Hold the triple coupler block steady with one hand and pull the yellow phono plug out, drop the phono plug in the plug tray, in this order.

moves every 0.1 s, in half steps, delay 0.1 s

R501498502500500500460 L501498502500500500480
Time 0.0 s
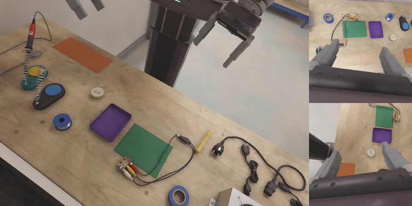C553 R462573385557575467471482406094e446465422 L547568349449573455430495571094e573458388

R502506496495496503460 L490508492499508496500
R507518485487490509460 L474524477499520488500
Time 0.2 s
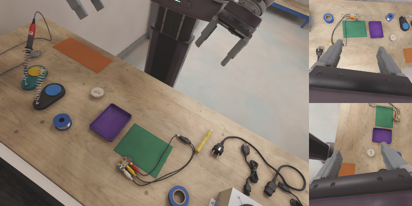C553 R462573385557575467471481406073e446465422 L547568349449573455430495571074e573458388

R509530474479484515486 L458538461500532478500
R511536466472478519500 L448548449498542472500
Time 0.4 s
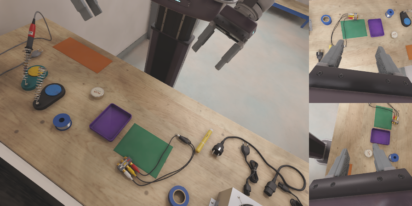C553 R463576383556576466476475406054e446466420 L544572346449576460437499577074e571460385

R513540462469476522500 L443554442498546470500
R513542462467476523500 L443554442498546470500
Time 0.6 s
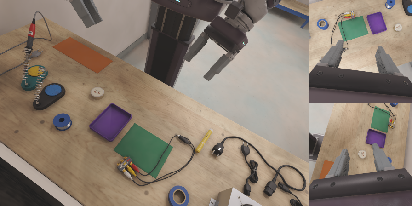C553 R465580379553576462487463408049e446469417 L538578340452581468451505587074e567463378

R512540465467478523500 L444554444498546470500
R512540465467478523500 L444552444498548470500
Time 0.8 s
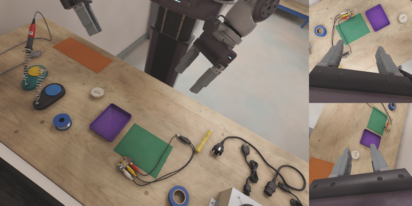C553 R466585375551575458499452412044e446473413 L532584333456587476467510594074e561467371

R514540464467476523500 L444552444497548471500
R514538464468476524500 L445552441497546471500
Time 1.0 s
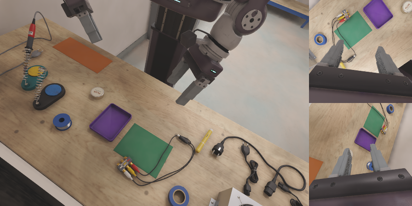C553 R467589371548574454510443419044e446478410 L526590327462591483486512598074e555471363

R513536467470478523500 L448550441497544471500
R512534468472480519500 L449546443496542473500
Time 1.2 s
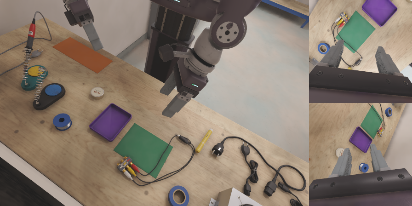C553 R469594366546573450522436427044e447482406 L520596321470595489504513599074e548476355

R512534468472480519500 L448544446496542476500
R515536468470478520500 L447546444496544473500
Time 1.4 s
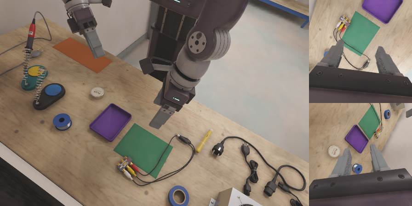C553 R470598363545571446532431435044e448487404 L515601316478597493521512597074e541481350

R515536465469476522500 L448550441497544471500
R514538464467476523500 L448554439496544469500
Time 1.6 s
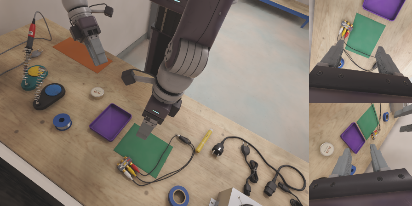C553 R472602359545569443543427446044e449492401 L510607310487599495538510592074e535488347

R514538464467476523500 L452558441495542472500
R517538464467476523500 L463564450496536476500
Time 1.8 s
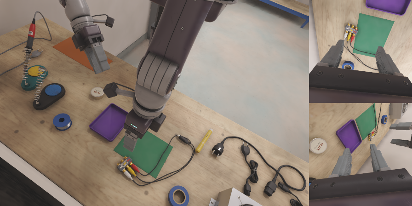C553 R473606355545565439553426459044e450498398 L504613303497600496553505585074e528498345

R516536467469478522500 L475568464496526483500
R514530471474482518500 L489562481497514492500
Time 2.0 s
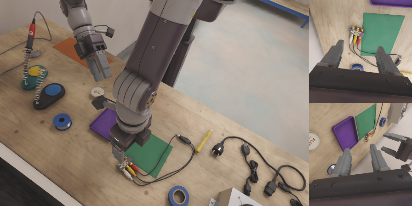C553 R475610351545562436562427473044e452504396 L501620298505600496563501577074e524510343

R510522479479486515500 L500550493
R506510491488492508500 L503526498
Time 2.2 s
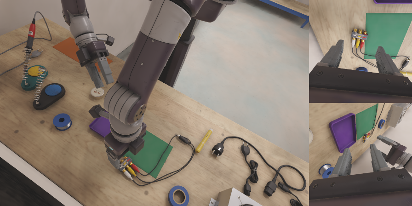C553 R476614347546559433568429484044e453510395 L500627296507600495566499575074e522519343

hold
hold
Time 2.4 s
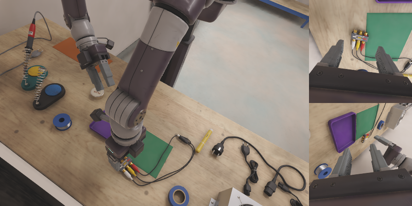C553 R476615347546558433570430488044e453513394 L500629296506600495566500575074e522523343

hold
hold
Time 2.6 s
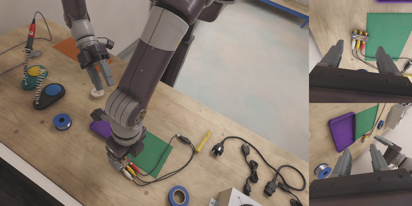C553 R476614347546558433570430487044e453512394 L500629296506600494566500575074e522523343

hold
L502498503
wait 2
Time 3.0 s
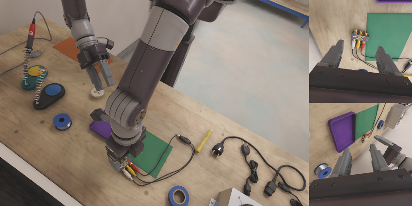C553 R476614347546558433570430487044e453512394 L500629296506600494566500575074e522523343

hold
L500520500500502500500
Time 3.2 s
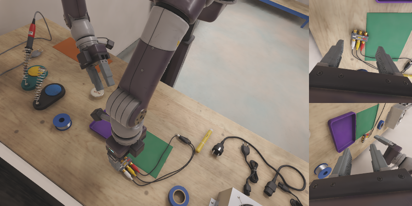C553 R476614347546558433570430487044e453512394 L500629296506600494566500575074e522522343

L502544499
L502560499500504500500
